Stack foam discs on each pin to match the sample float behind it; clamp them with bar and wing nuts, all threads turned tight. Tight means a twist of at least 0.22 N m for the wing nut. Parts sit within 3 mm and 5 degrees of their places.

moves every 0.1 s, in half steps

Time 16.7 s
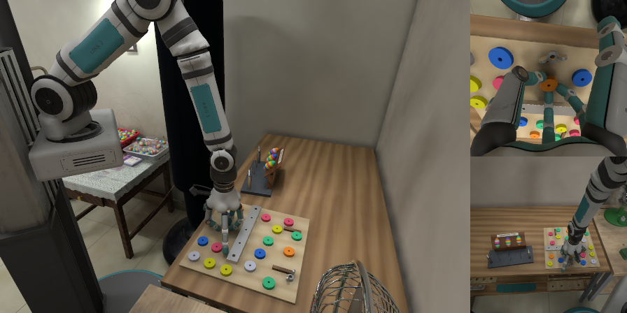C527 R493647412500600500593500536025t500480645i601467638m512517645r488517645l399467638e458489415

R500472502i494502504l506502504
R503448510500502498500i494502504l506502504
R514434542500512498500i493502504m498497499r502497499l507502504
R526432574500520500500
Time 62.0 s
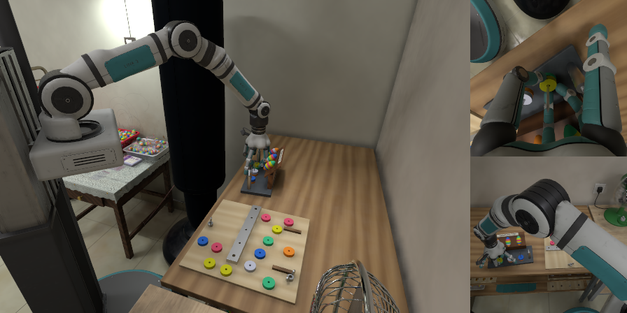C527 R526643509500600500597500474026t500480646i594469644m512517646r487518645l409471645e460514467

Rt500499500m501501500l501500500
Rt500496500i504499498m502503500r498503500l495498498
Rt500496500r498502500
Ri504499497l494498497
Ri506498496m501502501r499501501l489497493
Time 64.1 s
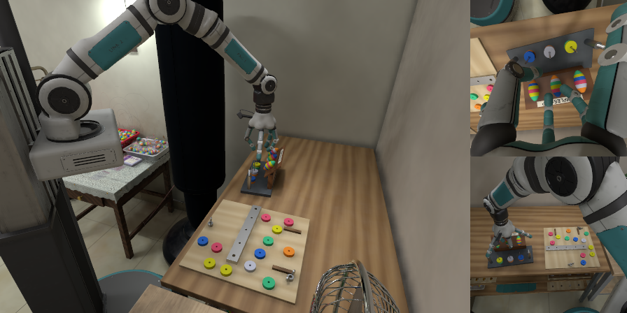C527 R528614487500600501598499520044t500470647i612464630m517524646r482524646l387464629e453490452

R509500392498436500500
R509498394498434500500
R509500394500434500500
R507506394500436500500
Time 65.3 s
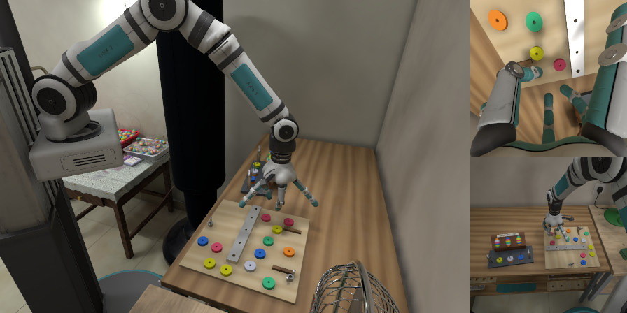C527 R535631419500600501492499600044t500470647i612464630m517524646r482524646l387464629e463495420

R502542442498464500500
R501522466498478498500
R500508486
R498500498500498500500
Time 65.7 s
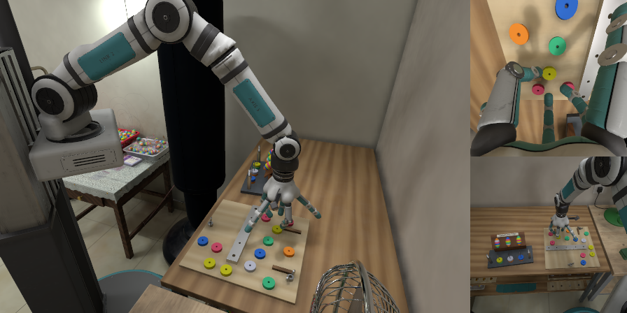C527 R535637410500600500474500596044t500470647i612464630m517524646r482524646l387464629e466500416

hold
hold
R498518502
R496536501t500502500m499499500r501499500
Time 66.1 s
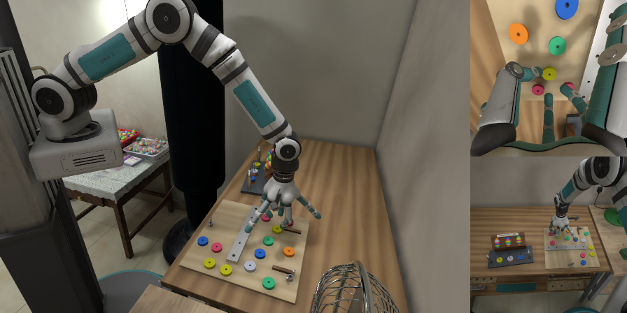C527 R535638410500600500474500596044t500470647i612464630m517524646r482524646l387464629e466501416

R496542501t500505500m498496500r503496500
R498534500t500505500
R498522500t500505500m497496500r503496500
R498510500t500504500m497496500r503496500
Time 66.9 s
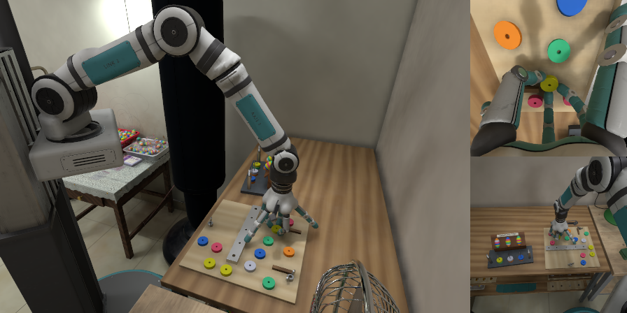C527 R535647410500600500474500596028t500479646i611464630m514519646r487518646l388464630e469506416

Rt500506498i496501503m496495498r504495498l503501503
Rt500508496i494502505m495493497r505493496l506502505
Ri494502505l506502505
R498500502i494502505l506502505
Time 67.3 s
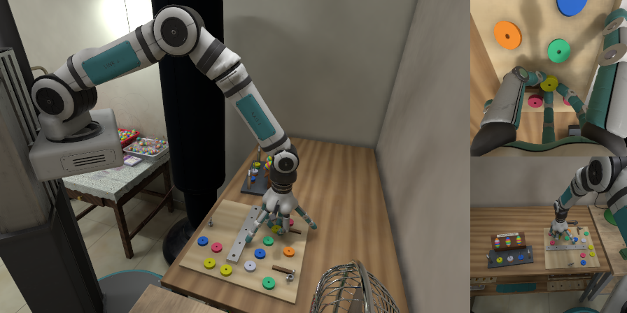C527 R535647410500600500474500596025t500480645i607466634m513517646r488517646l393465634e469506416

Rt500505498i494502504m497495498r503496498l506502505
Ri494502504m497497498l506502505
Ri493502504l506502504
Rt500504498i493502504m498497498l503501502
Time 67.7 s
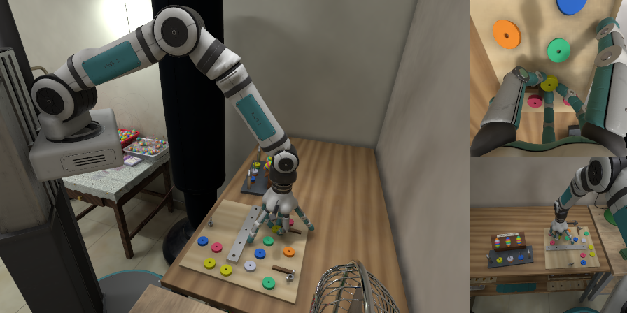C527 R535647410500600500474500596024t500481645i600468639m512517645r488517645l400467640e469506416

R498484502t500503499m499498499r501498499
R497460504500502500500t500502499i496501502l501500500
R494444517500516500500i498501502
R486444542500538500500i500500501m499499500
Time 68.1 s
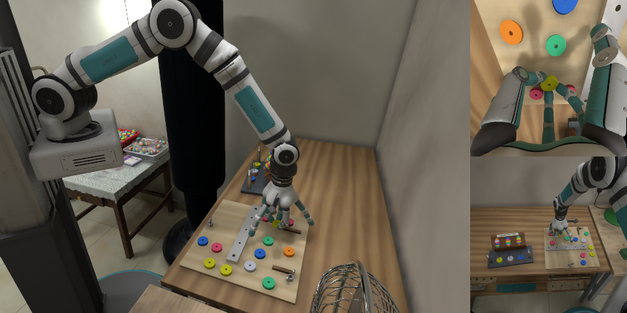C527 R535640412500600500479500598024t500480646i594469642m512517645r488516645l402468641e467501417

R483452562500554500500i501499500r500499500l501501501
R482462570500560500500i502499499
R482470572500564500500i502499498l501500500
R482472574500566500500t500502499i503499498r501498499l499500499
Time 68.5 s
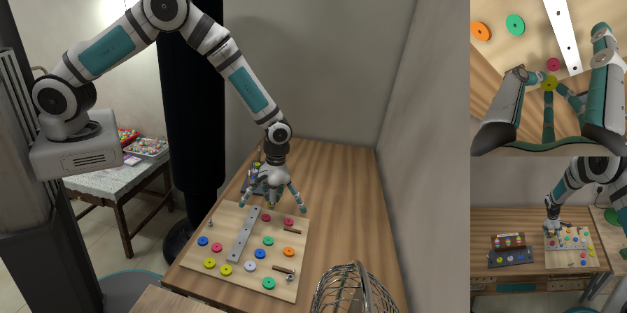C527 R531632426501600500522500598025t500480646i596469642m512517646r488517646l403469641e462494425

R480474574502564500500i503499498m499498499r501499499l498499498
R480474574502564500500t500501500i504499498l496499498
R482472572502566500500i504499498l496499498
R480474572502566502500i503499498r501499500l497499498
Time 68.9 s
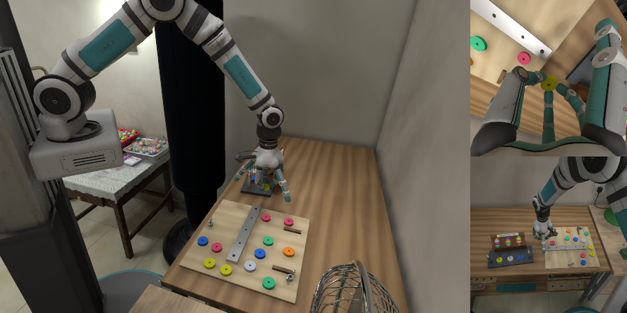C527 R527626443501600500566499576026t500479646i600467639m513517646r488517646l399467639e458489433

R482476572500564502500i502499498
R482478572500564500500m500499499l498499499
R482480572502564500500i503499498m500499500r500499500l497499498
R480486572502566500500t500501500i504499498r499500500l497499498
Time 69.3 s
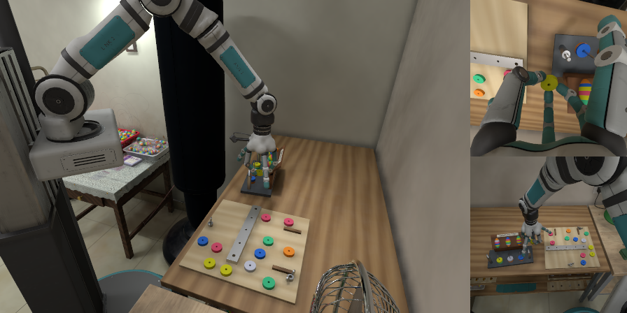C527 R524622457500600500591500542026t500479646i602467638m513517646r488517646l397466637e454486440

R482490572500566500500i504499497l495498496
R482494572500564500500i503499498m500499500
R483496566502558500500t500500499i504499497l494498495
R484500554502550500500l496499496
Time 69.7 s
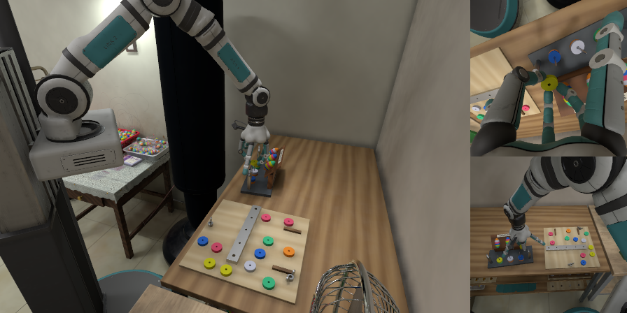C527 R520620475500600500599500490027t500479647i606465635m513518647r487517646l392465634e452487447

R489500535502534500500m499500500l497499497
Rt500501500i503499497m499500499r501500500
R500498500t500503499i502499498m498498498r502499499l498499498
Ri500500499l499500499
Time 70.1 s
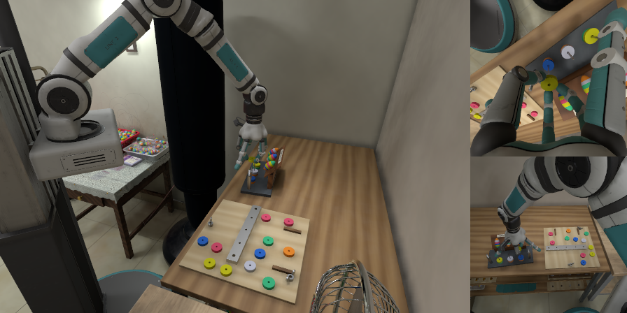C527 R519621479500600500597500475027t500479646i608465634m513518646r487517646l393465634e451487450

Ri499500500r502498499
Rr501498499l499500500
Ri501500499l499500499
R499498496
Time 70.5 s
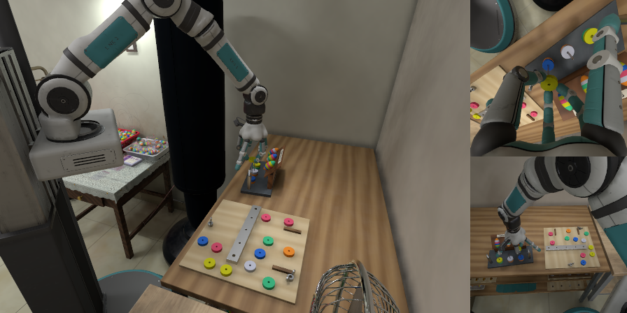C527 R519621479500600500597500475026t500479646i603466638m513518646r487517646l394465635e451487450

Rl501500501
Rl503501502
R500498498500502500500
Rm498498499l501500501
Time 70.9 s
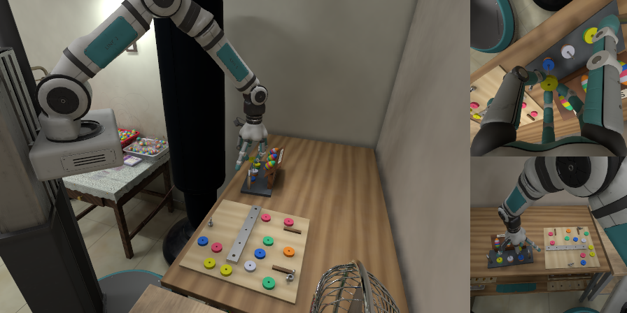C527 R519621479500600500597500474026t500479646i603467638m513518646r487516646l396466637e451487450

R498500498t500503499i503499498l503501502
R498514498l503501502
R499530496m498497499l501500500
R499536496l501501501
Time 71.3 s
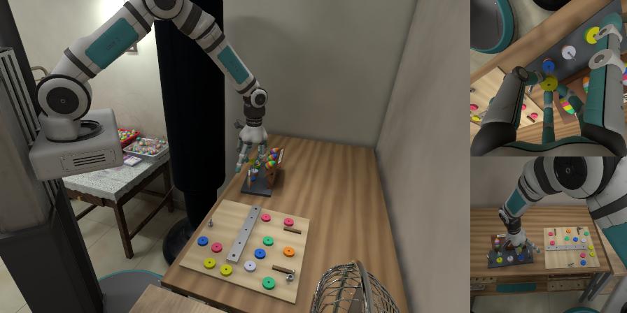C527 R519624479500600500597500474026t500480646i605466636m513518646r487516646l399467638e453489450

R496536497
R498540500
R498548498t500502499m499498499r501500500l500500499
R498548498t500501499i502499498m499499499l498499498
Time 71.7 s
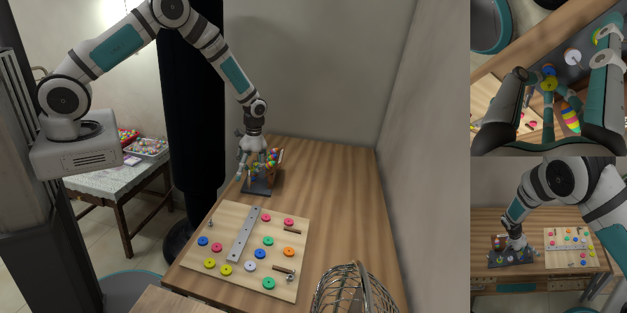C527 R519634479500600500597500474026t500480646i605466636m513517646r487517646l399468639e457495452

R498544498l498499498
R498528498t500501500i501500500m500499500r500499500l499500500
R500510498t500500501i501500500m500500501r499500500l501501501
R500500498t500499500m500501500
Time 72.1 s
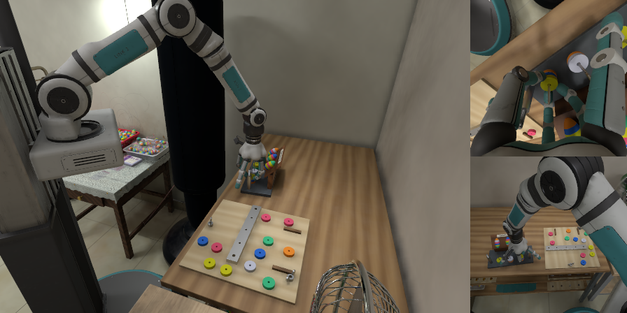C527 R519640479500600500597500474027t500479646i605466636m513518646r487517646l398467638e459499453

Rm500501500r499501500
Rt500499500m501501500r499502500
R498498498t500497500m502503500r498503500
Rt500497500m502502500
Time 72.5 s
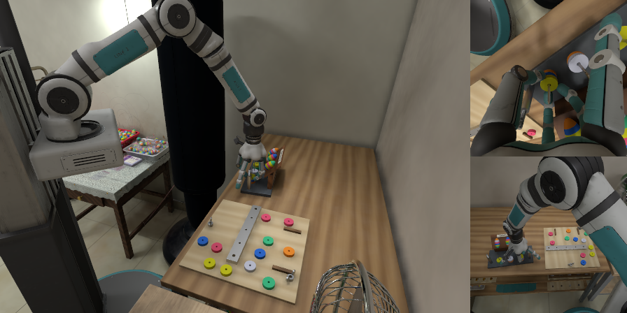C527 R519640479500600500597500474032t500477646i604466637m514520646r485519646l399468639e459499453

R498488498t500497500i502499498l498499499
R498466498t500498500i505498496m501501500r500502500l493497495
R498438498i504499496l491497493
R499416496t500499500r500501500l492497493
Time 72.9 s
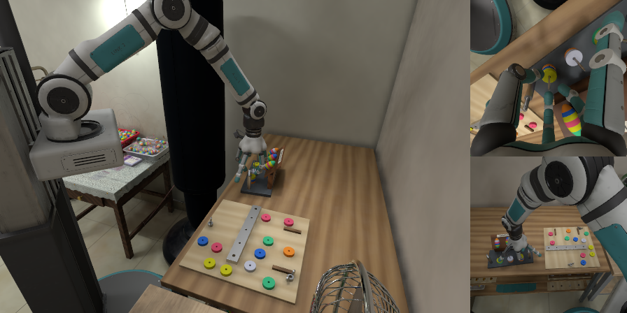C527 R519631479500600500597500474036t500474646i606466636m515521646r485521646l392465634e456494452

R500414484500502500500t500497500i504499497m502503500r498503500
R504436454500504500500t500496500
R507466422500508500500m502503500r498503500l498499498
R511490392500512500500i504498497
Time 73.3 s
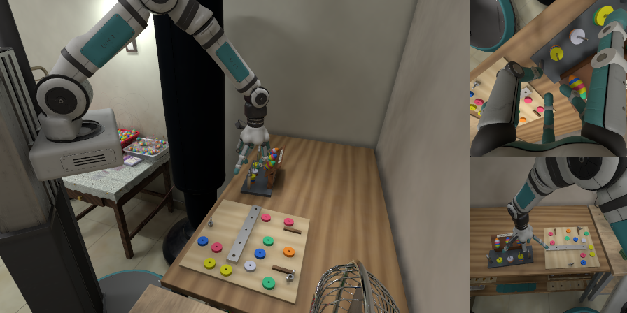C527 R520620467501600500595500470043t500470646i608465634m517524646r483524646l388464630e451485445

R511506376500514500500i504499497
R512520372500514502500i504498496
R511530374500514502500
R511534376498514500500i502499498
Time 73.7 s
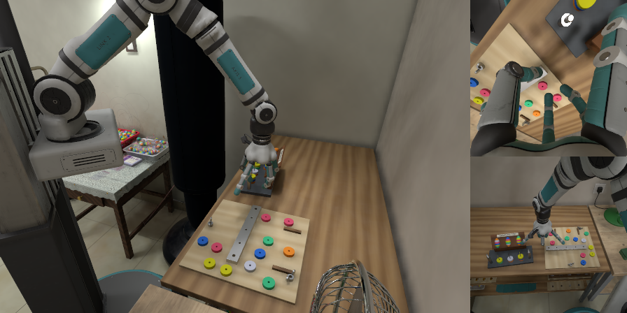C527 R523625440500600501592501460044t500470646i611464631m518524646r483524646l388464629e455486432

R511532376498514498500
R509532376498514500500
R511532378498514500500
R510534382498512500500
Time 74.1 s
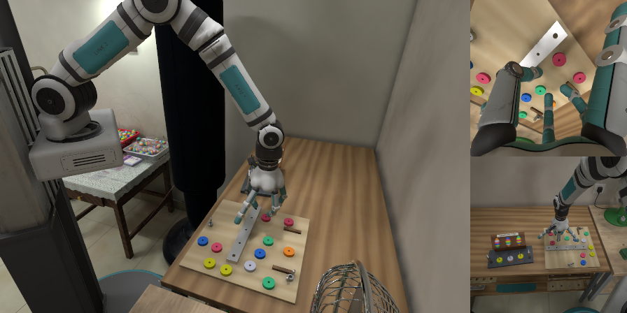C527 R525632413500600500587500451044t500470646i613463629m518524646r483524646l388464629e460491419

R509528394498512498500
R505520420500510498500
R503512450500506500500
R499504478
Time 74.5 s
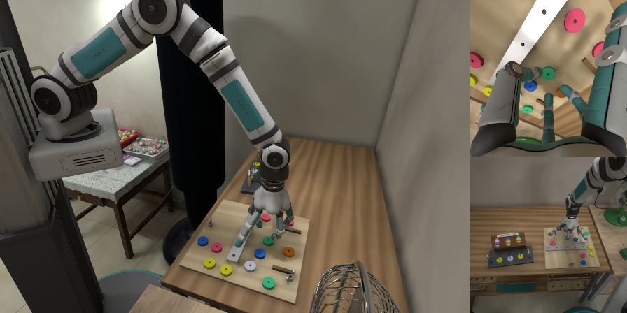C527 R527637398500600501584501446044t500470646i613463629m518524646r483524646l388464629e462496410

R499500496
hold
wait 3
R498498502
hold
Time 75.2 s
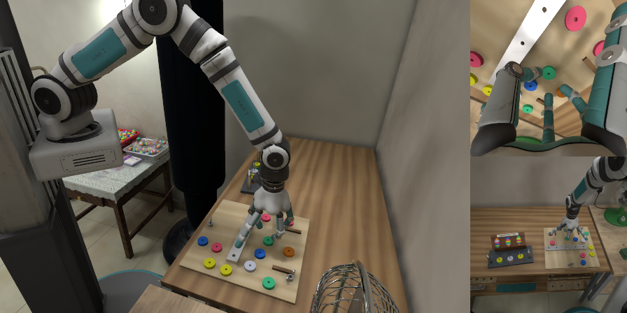C527 R527637398500600500584500446044t500470646i613463629m518524646r483524646l388464629e462496409

R496498501
hold
hold
R500518500
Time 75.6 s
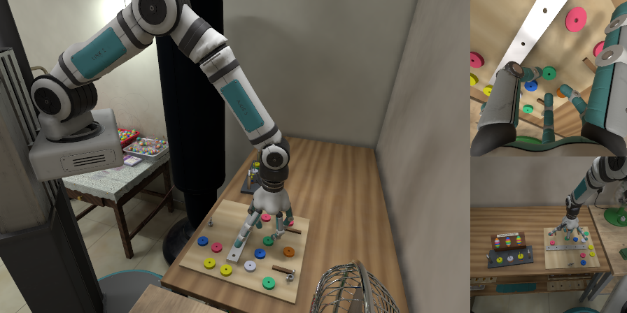C527 R526637398500600500584500446044t500470646i613463629m518524646r483524646l388464629e462496410

R500538500t500501500m499499500r500499500
R500542500t500504500m497496500r502497500
R500534500
R498522500t500504500m497496500r503497500
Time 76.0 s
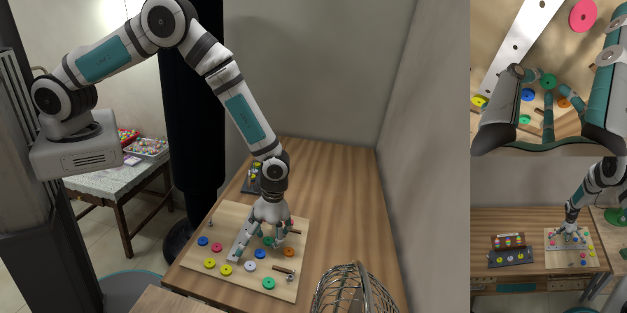C527 R527646398500600500584500446037t500474646i613463629m515521646r484522646l388463629e466502409

R498510500t500504500m497496500r503497500
R498502500t500504500r502497500
Rt500501500m499499500r500499500
Rt500504498i499501501m497497498r502496498l502501502
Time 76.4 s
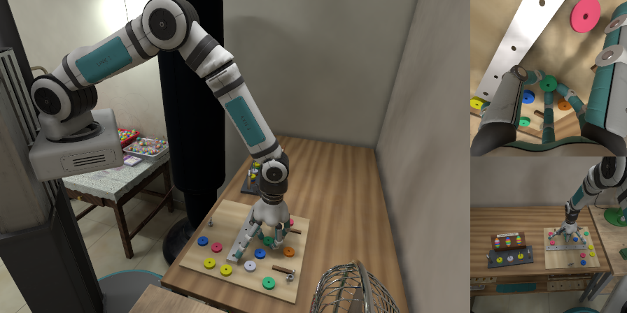C527 R527647398500600500584500446030t500477646i613463629m513518647r486519646l388464629e466503409

R498498500t500508496i496502504m496494497r504494497l506502505
R498494500t500509495i493503506m495493496r505493496
R498474502t500508497i492502506r505494497l506502505
R496450512i493502505l506502505
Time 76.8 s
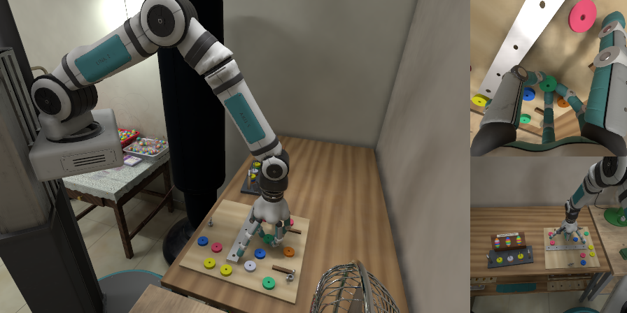C527 R527643398500600500584500446025t500480645i604466636m512516645r488518645l394466635e465501409

R496440542500496500500i494502504l506502505
R496442574500492500500i494502504l506502504
R494452602500490500500t500506497i494502504r503495498l506502504
R492460618500488500500i493502504m497496498l506502504
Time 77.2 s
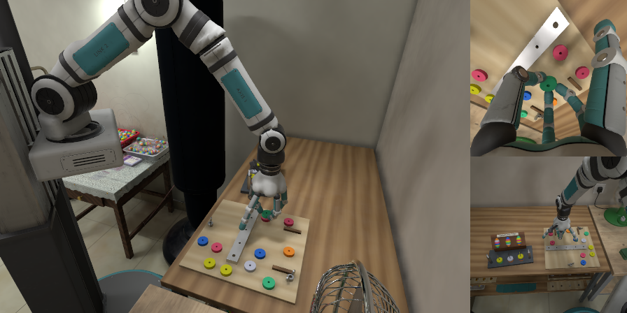C527 R526632416500600500587500451024t500480645i598468641m512516645r488517645l401468640e461492417

R493464622500488500500t500505497i493502504r502496498l507502504
R494464620500490500500t500504498
R494464620500490500500i496501502r502497498
R491466622502488500500i497501501l503501501
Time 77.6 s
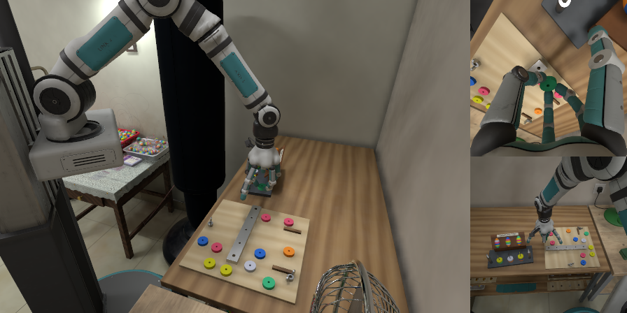C527 R525625443500600499591499458024t500480645i591470644m511516645r488517645l407470644e457487431

R493468622502488500500l503501501
R496470621502488500500t500505498i498501501l503501501
R493478622502488500500
R493488622502488500500
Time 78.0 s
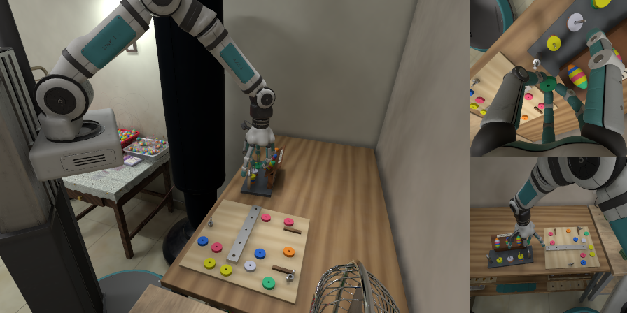C527 R523620470501600500594499467024t500480645i589471645m511516645r488517645l411471645e453487443

R494498620500488500500
R495502612500490500500
R494504588502492500500
R496504558502494500500t500504498m498497499r502497499
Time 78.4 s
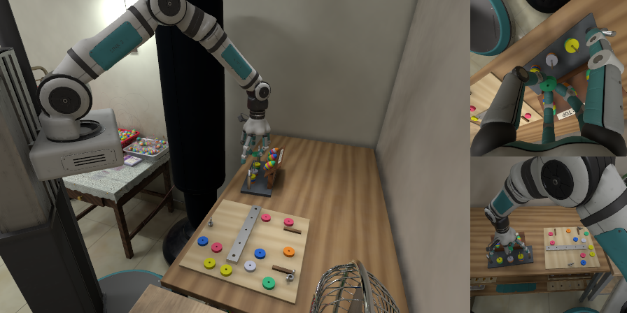C527 R522620492500600499596500473024t500481645i589471645m511516645r488517645l411471645e453492455

R498502528502496500500
Rt500503498
hold
Rt500503499i501499499r502498499l499500500
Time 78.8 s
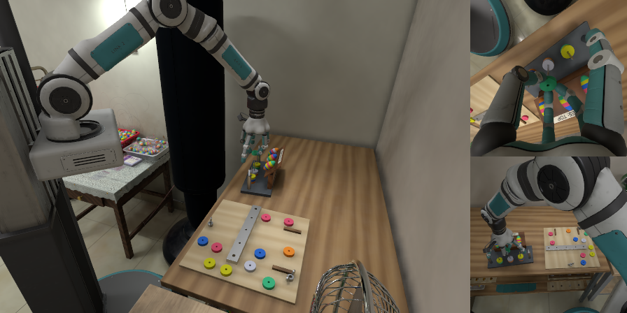C527 R522621494500600500597500474024t500480645i589471645m512516646r488517645l411471645e453493457

Ri502499499m498498499
hold
R499498496
R501498494i502500499l498499499
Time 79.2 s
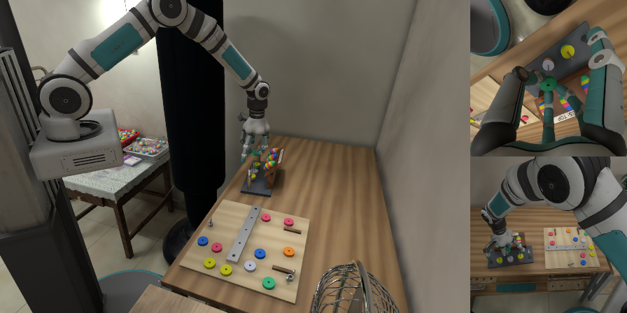C527 R522621494500600500597500474024t500480646i591470644m512516646r488517646l409471645e453493457

Rt500502499i503499498m498498499r501498499l497499498
Ri505498497m498499499r501499499l495498497
Rt500501500i506498497r501499500l494498497
Ri506498497m499499500l494498496
